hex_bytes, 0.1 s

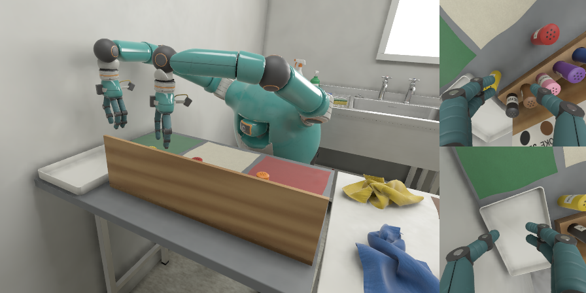R -354 284 861, 1 100 2, 73 1 -68, 44, tips 0 -31 146, 12 29 147, -12 30 147. L -158 291 739, -4 100 -2, 37 0 -93, 58, tips 0 38 145, 12 -37 146, -12 -37 147. Base. Camera 425, 2 38 92, 100 -5 0

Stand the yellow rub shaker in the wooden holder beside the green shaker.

800800800800800800A6C8008008008008008008008008007AB76782180A81485C83B8008008008007ED800800800800800800800
